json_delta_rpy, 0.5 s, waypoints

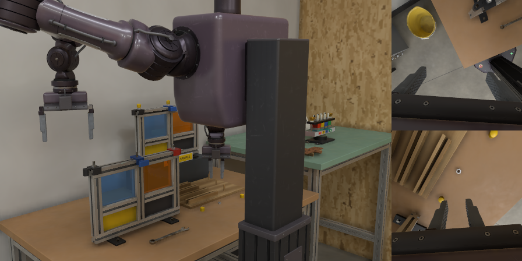R 399 -342 856, -1 0 -100, -78 -63 1, 32. L 363 304 1115, 0 0 -100, -50 -87 0, 110. Base. Camera -686 856 1344, 70 -69 -19, -71 -71 -1

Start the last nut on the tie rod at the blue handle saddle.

{"right": {"position": {"x": 17.0, "y": -36.8, "z": -80.0}, "rotation": {"roll": 0.1, "pitch": -0.5, "yaw": 37.8}}, "left": {"position": {"x": -0.4, "y": 0.5, "z": 0.3}, "rotation": {"roll": 0.0, "pitch": 0.2, "yaw": 0.0}}}
